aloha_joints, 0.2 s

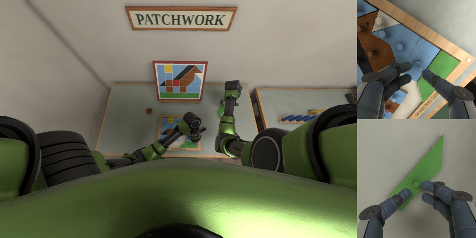R joints 15 10 88 -29 -82 -118, 519 -380 853, -3 12 -99, -22 97 12, 16, tips 0 -17 145, 12 16 146, -12 16 146. L joints -54 -1 103 33 -107 84, 264 -97 861, 11 4 -99, -92 -38 -12, 16, tips 0 17 146, 12 -16 147, -12 -15 147. Torso joints 695. Base. Head -2 69. Camera 89 -3 1674, 36 -1 -93, -4 -100 0
[-0.934, -0.020, 1.792, 0.585, -1.868, 1.474, 0.12, 0.000, 0.017, 0.146, 0.012, -0.016, 0.147, -0.012, -0.015, 0.147, 0.265, 0.169, 1.544, -0.507, -1.439, -2.064, 0.12, 0.000, -0.017, 0.145, 0.012, 0.016, 0.146, -0.012, 0.016, 0.146, 0.695, 0.000, 0.000, 0.000, -0.037, 1.199]

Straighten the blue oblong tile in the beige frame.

[-0.934, -0.020, 1.766, 0.581, -1.848, 1.460, 0.12, 0.000, 0.017, 0.146, 0.012, -0.016, 0.147, -0.012, -0.015, 0.147, 0.265, 0.169, 1.544, -0.507, -1.439, -2.064, 0.13, 0.000, -0.017, 0.145, 0.012, 0.016, 0.146, -0.012, 0.016, 0.147, 0.695, 0.000, 0.000, 0.000, -0.037, 1.199]
